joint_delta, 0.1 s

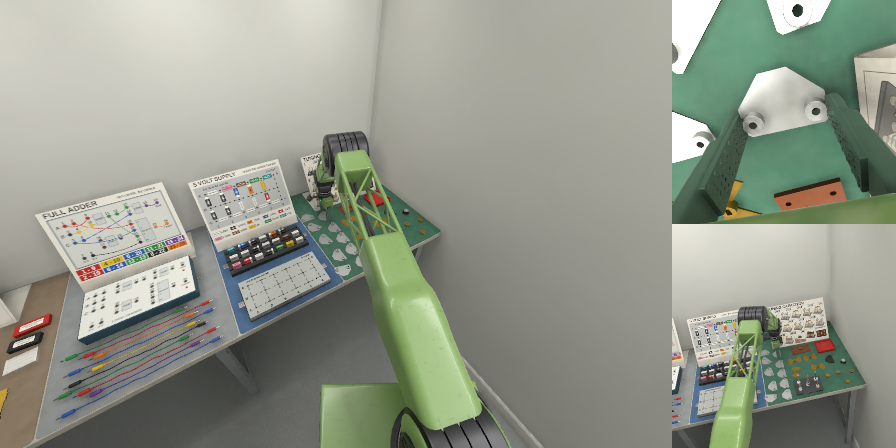R joints -13 71 66 0 43 -102, 1052 231 12, 0 0 -100, 90 43 0, 68. Torso joints 816. Base. Head -1 44. Camera 22 193 919, 72 -1 -69, -2 -100 0

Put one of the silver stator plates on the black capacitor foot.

R500494503500502500490 E499500
